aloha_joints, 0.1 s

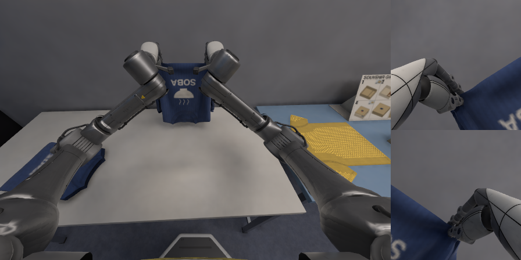R joints 57 23 -37 102 -7 -74 54, 785 -57 413, 70 5 -71, 71 5 70, 0, tips 17 41 135, 26 55 136, 6 59 137, -11 52 132. L joints 53 35 -36 109 -5 -77 58, 776 166 414, 70 5 -71, -71 -5 -71, 0, tips 17 -43 134, 26 -58 136, 7 -60 136, -12 -52 132. Torso joints 747. Base. Head 0 46. Camera 137 1 646, 69 0 -72, 0 -100 0
[0.932, 0.609, -0.627, 1.897, -0.080, -1.350, 1.013, 0.00, 0.017, -0.043, 0.134, 0.026, -0.058, 0.136, 0.007, -0.060, 0.136, -0.012, -0.052, 0.132, 0.996, 0.402, -0.645, 1.784, -0.115, -1.292, 0.939, 0.00, 0.017, 0.041, 0.135, 0.026, 0.055, 0.136, 0.006, 0.059, 0.137, -0.011, 0.052, 0.132, 0.747, 0.000, 0.000, 0.000, 0.002, 0.804]

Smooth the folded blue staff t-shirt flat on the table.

[0.961, 0.594, -0.633, 1.761, -0.093, -1.236, 1.026, 0.00, 0.022, -0.082, 0.113, 0.020, -0.034, 0.124, 0.005, -0.047, 0.129, -0.012, -0.052, 0.132, 1.030, 0.388, -0.648, 1.641, -0.126, -1.176, 0.957, 0.00, 0.023, 0.081, 0.113, 0.019, 0.031, 0.124, 0.005, 0.044, 0.129, -0.011, 0.052, 0.132, 0.747, 0.000, 0.000, 0.000, 0.003, 0.804]
